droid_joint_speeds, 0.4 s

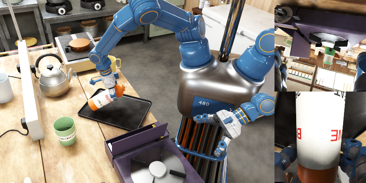R joints 9 51 -64 109 48 49 57, 257 -472 121, -12 21 -97, -86 -51 0, 57, tips 0 -42 115, 15 36 117, -15 38 117. L joints 58 80 62 133 45 -31 144, 424 -2 171, 41 -70 -58, 71 65 -28, 115, tips 0 72 115, 15 -71 117, -15 -71 117. Torso joints 248. Camera 1059 -55 819, -74 -27 -61, -35 94 1

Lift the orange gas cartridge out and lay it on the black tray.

[0.20, -0.17, 0.49, 0.48, 0.82, -1.00, -0.80, 0.64, 0.000, 0.000, 0.000, 0.000, 0.000, 0.000, 0.000, 0.000, 0.000, 0.00, 0.00, 0.00, 0.00, 0.00, -0.01, 0.00, 0.00, 0.000, 0.000, 0.000, 0.000, 0.000, 0.000, 0.000, 0.000, 0.000, 0.000]
